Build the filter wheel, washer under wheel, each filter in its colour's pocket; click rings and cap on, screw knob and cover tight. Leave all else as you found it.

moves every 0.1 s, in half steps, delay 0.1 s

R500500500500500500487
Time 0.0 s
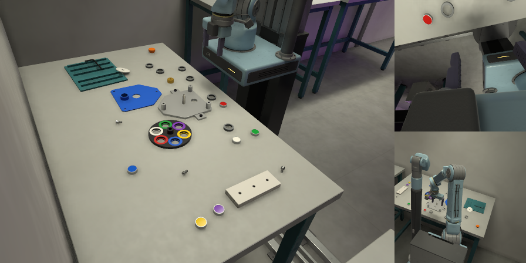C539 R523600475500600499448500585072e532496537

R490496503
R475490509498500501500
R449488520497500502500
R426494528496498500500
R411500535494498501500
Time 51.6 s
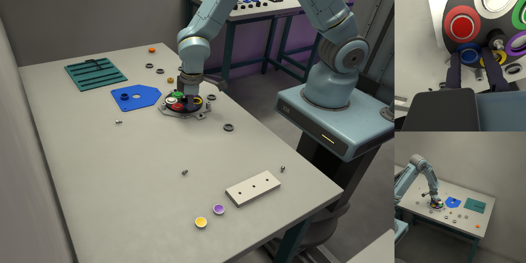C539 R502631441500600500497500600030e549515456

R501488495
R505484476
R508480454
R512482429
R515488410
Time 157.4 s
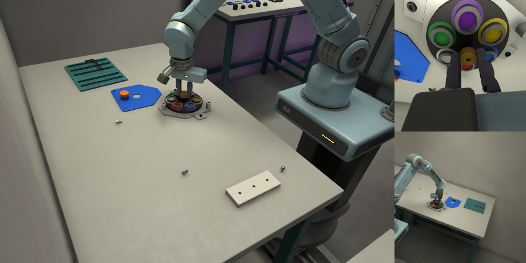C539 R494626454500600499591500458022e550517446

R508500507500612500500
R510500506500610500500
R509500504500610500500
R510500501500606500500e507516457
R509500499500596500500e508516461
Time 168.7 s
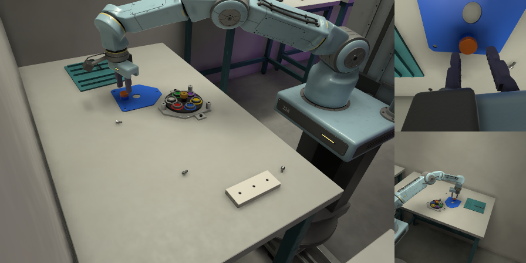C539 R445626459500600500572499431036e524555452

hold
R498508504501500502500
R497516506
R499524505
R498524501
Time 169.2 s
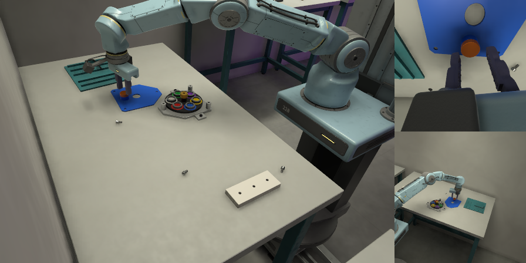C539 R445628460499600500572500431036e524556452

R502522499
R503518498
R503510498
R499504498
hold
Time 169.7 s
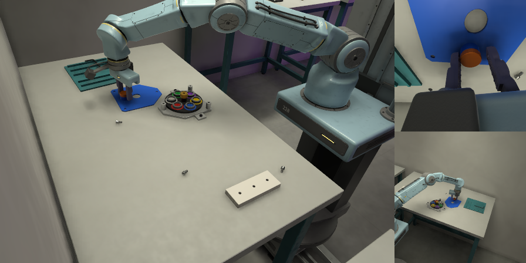C539 R445632460499600500572500431036e523558451

R500500500
R500500500500500500482
hold
R500500500
hold
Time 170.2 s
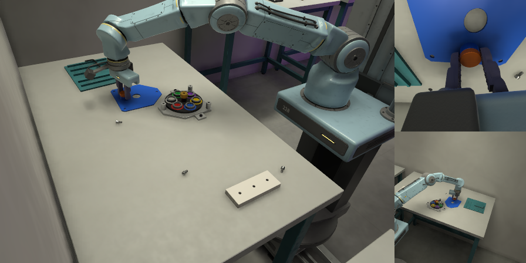C539 R445632460499600500572500431028e523558451

hold
hold
hold
hold
R500478500
R503456501500496500500
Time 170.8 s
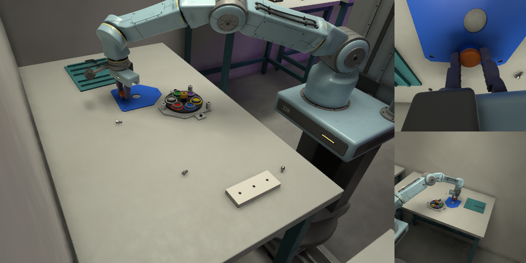C539 R445632460499600500572500431027e523558451

R513436499500482500500
R524432498500466500500
R539448496500444500500
R551472496501428497500
R555488496501422497500
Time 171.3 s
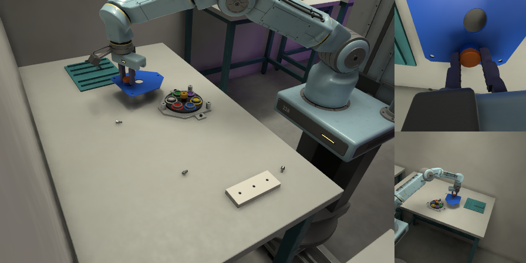C539 R450618460498600500588501452027e529544451

R555492496499420498500
R555494496499420498500
R555494496500418500500e533448525
R555494496500418500500e532452528
R555494496502420499500e531456526
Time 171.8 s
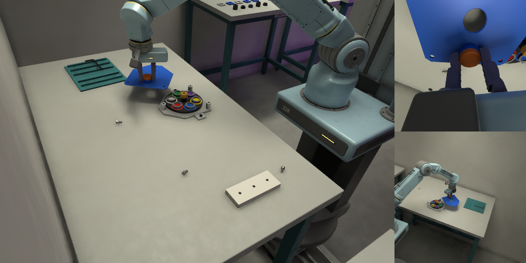C539 R465617458499600499597501526027e538528455

R555496496502420499500e530460524
R555494496500418500500e530462524
R556494498499418498500
R555494496500420500500
R555496496500420500500
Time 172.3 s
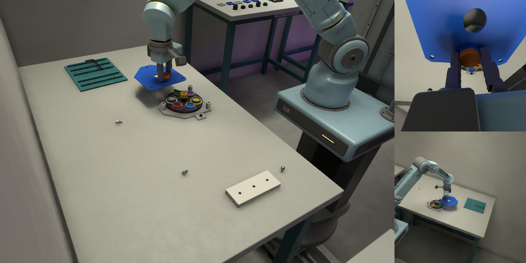C539 R480615457500600499552501586027e546517462

R555494496500420500500
R554496497500420500500
R555496496500420500500
R555496496500422500500
R554498497500422500500
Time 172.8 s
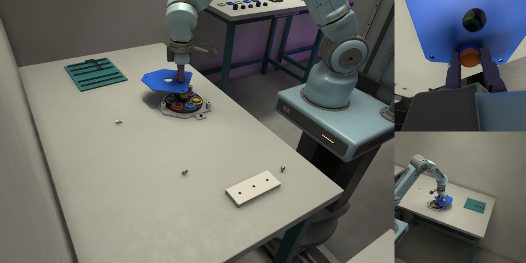C539 R495615456501600499478501598027e554509469

R551504496500424500500
R545512497501432502500
R529522497501460502500
R511526498500486500500
R500520500
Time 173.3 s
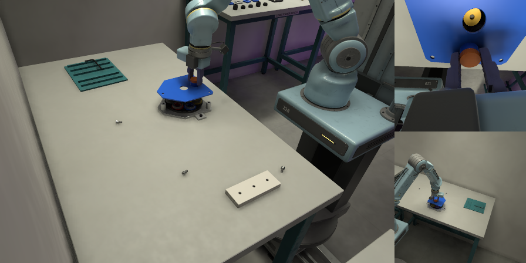C539 R507617455501600501426500567027e559506473

hold
hold
hold
R500508500498504504500
R500518500499506505500
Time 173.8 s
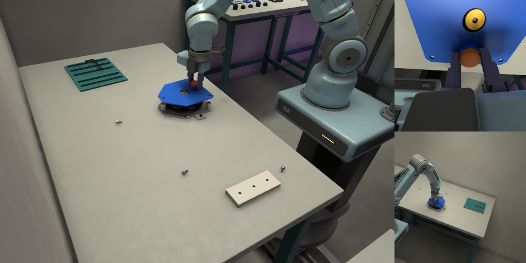C539 R507620455501600500425500566027e557507473

R500524500
R500522500
R501514502
R500504500
hold
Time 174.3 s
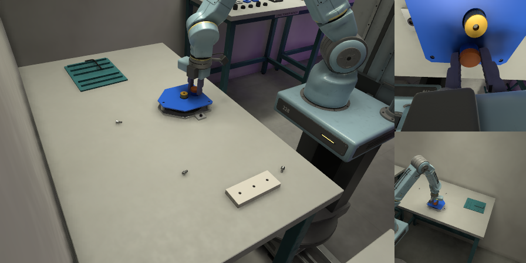C539 R508625455499600500426499568027e554509472

hold
R500498500
R500496500
R498496501
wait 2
R500502500
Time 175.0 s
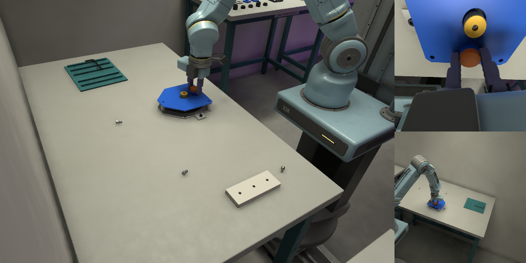C539 R507625455499600500426499568027e554509472

hold
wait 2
R500498500
R500496500
R501496502
hold
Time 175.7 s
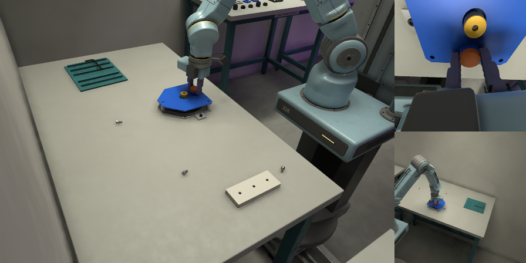C539 R507625455499600500426499568027e554509472

R501500502
hold
R500502500
R500500500
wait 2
R500498500
R500496500
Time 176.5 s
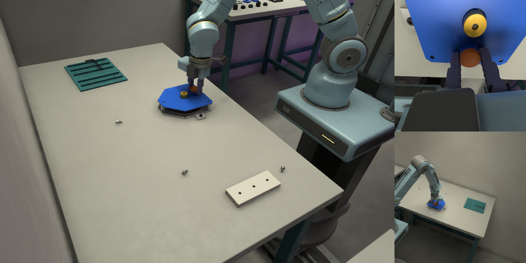C539 R508625456499600500426499568027e554509472

R499496498498498501500
hold
R500500500
R500502500
hold
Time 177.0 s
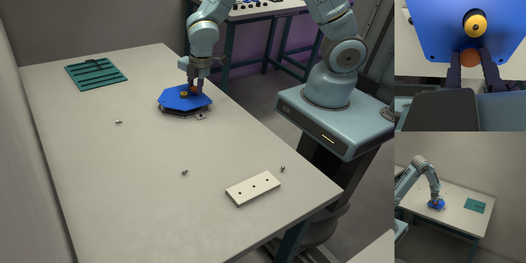C539 R507625456499600499426500567027e555509473

hold
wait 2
R500498500500502500500
hold
hold
R502500499
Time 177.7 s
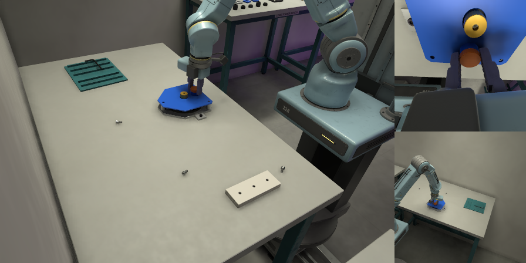C539 R507625456499600499426500568027e554509472

R502500499500500500510
R502500499500500500508
R500500500
hold
hold
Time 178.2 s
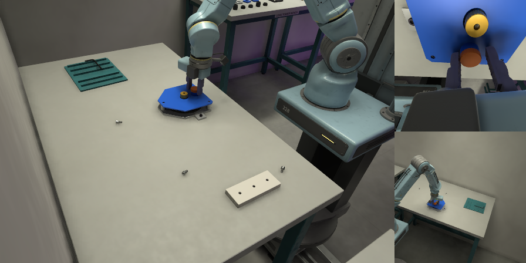C539 R508625455499600499426500568035e554509472

R502498499
R502496496
R502486496
R499474498500504500500
R488470495500524500500
R474472487500546500489
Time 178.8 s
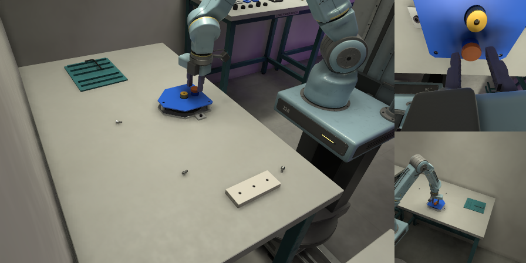C539 R508621455499600499429499570035e557508472

R462480482502566499500
R454486480502578499500
R453492478500582500500e481516467
R453496478500584500500e479518468
R452498481502584499500
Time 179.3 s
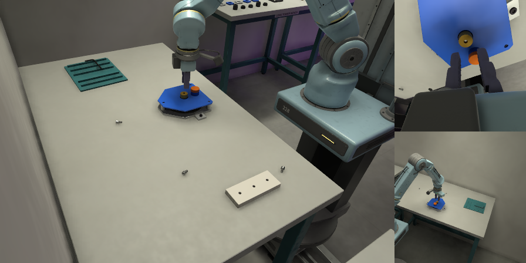C539 R497617450499600500488500599024e555509464

R451500479502582499500
R453502478500582500500
R453502478501584502500
R453504478501582502500
R453506478500582500500
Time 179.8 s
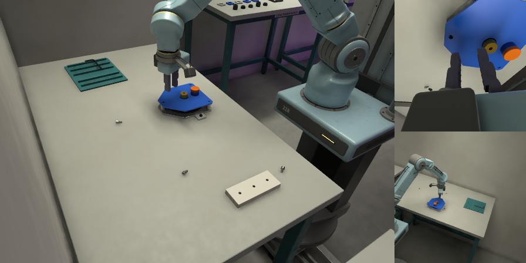C539 R484617444500600501562499578024e549516453

R452506481500584500500
R451506479500584500500
R453506478500584500500
R453508478500584500500
R453510478501582502500
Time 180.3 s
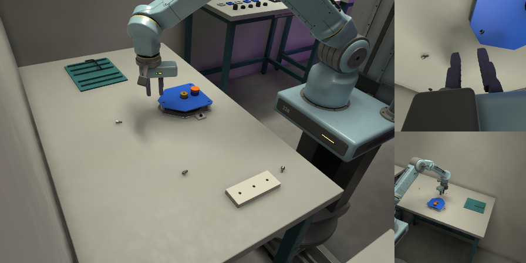C539 R471618438501600501599499510024e542527442

R452512481501582502500
R452512481500584500500
R451514479500584500500
R451518479501584502500
R453520478501582502500
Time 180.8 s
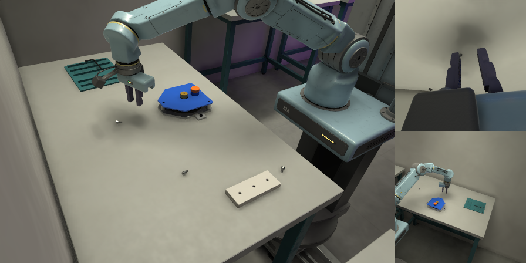C539 R458622433501600500577499437024e535542433

R454524480500582500500
R457530481500576500500
R468532488501556502500
R482528492499534503500
R492516498
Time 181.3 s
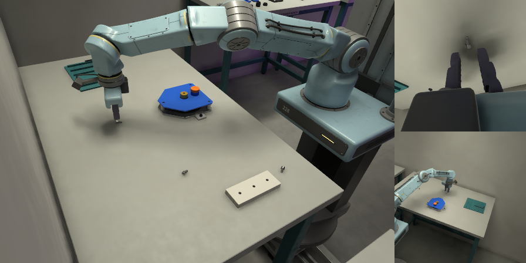C539 R447629428501600500523500403024e527562432

R496506500500504500500
R498500501
hold
hold
hold
R502506496501500502493
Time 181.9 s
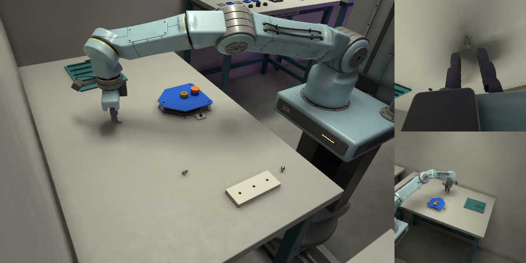C539 R447630428501600500520500402024e526565433

R503512494499502503500
R500516493499502503500
R501518497
R501518497
R500514496
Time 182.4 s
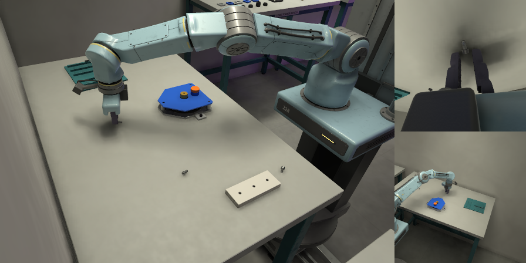C539 R447634427499600500519500402017e527565431

hold
hold
R500500500500500500483
hold
hold
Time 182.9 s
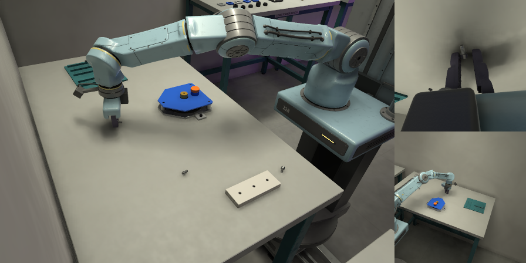C539 R447635426499600500519500402016e527567431

hold
hold
hold
hold
hold
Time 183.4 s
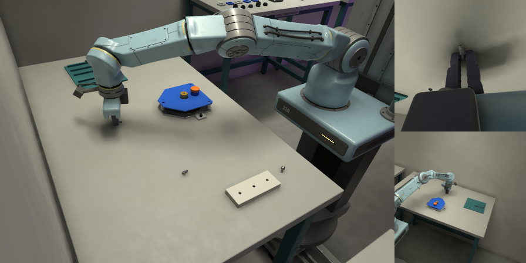C539 R447635426499600500519500402008e527567431

R507482508500494507500
R517466518498488513500e528420489
R526464525495484519500
R529476530492480523500
R534480531491478524500
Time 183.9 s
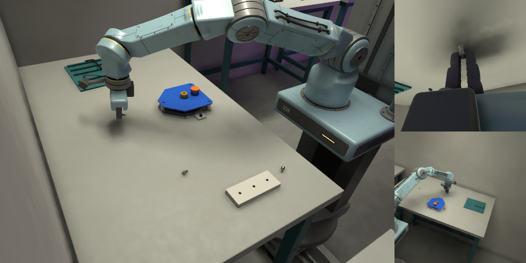C539 R450630429490599497526500403008e532553429

R535478533491478524500
R534482536489478525500
R536486535487476526500
R536486535487476526500
R535486533486476524500
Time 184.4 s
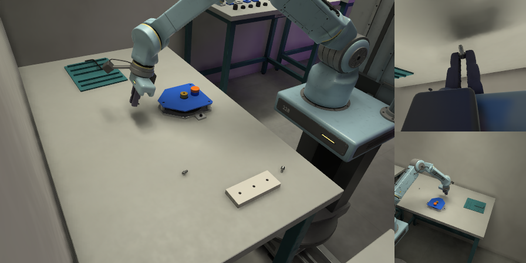C539 R459625438469594483546499411008e540529440

R533488529487478521500
R529490527486480520500e510474610
R530492524485480518500e509484601
R530492524487480517500e510492598
R528492525487480517500e511498600
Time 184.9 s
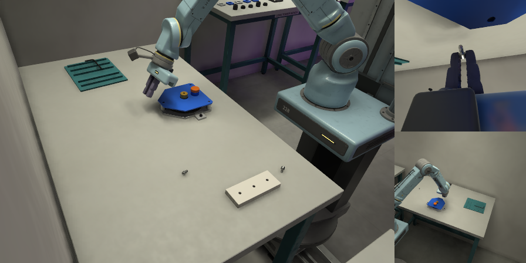C539 R468622446456583465563500422008e544519470

R532492528480478518500e513506603
R539492533477476520500e517510601
R543492535475474521500e518516596
R547492538473470522500e516524597
R559492547466462524500e520540615
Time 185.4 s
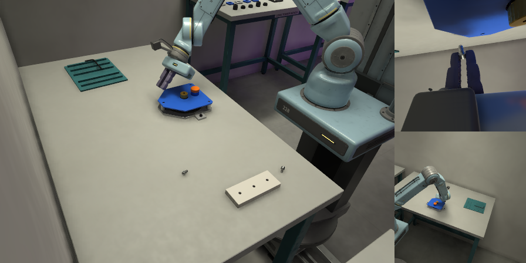C539 R478620454453566442577500437008e548520496

R572492558457458525500
R576500560453456522500
R573508555455458519500
R553518541468470512500
R532522523480482505500
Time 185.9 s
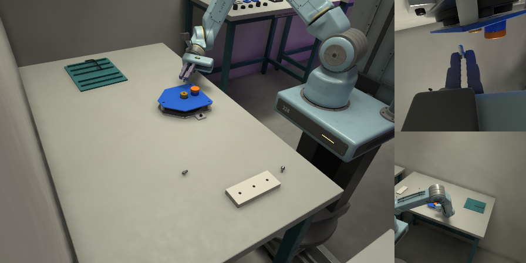C539 R496619469470530409595501468008e554536528

R513516506
hold
R500502500
hold
hold
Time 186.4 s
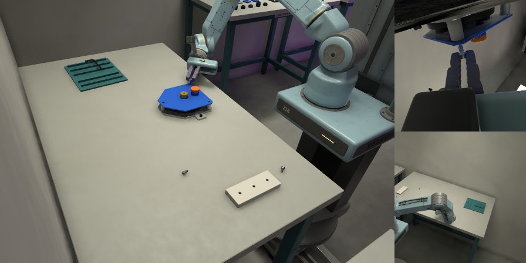C539 R500622471476521405597500476008e555543534

hold
R500504500
R500510500
R498512501
R498510501501500502500
R500508500
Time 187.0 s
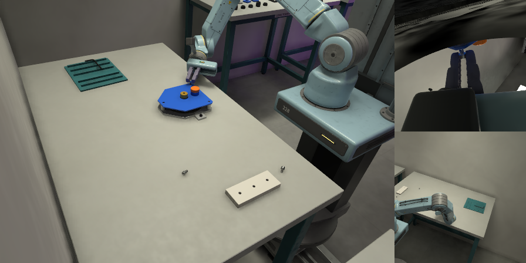C539 R500624472476521405597500476008e554545534

R502508499
R500506500
hold
R500500500
hold
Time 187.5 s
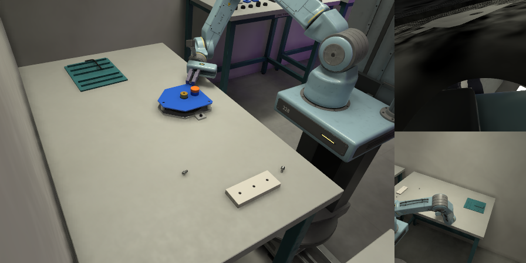C539 R500625472476521405597501476008e553546534

hold
hold
R498500501500500500510
hold
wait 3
R497500502
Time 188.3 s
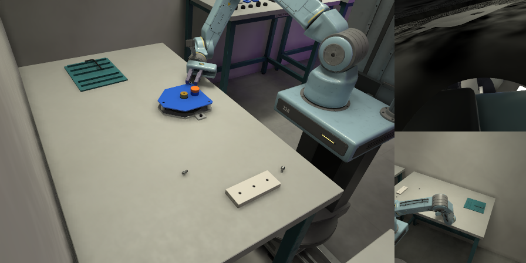C539 R500625472476521405597501476018e553546534

R493496504
R498490508
R501484509
R500474493506500499500
R498468469516502496506
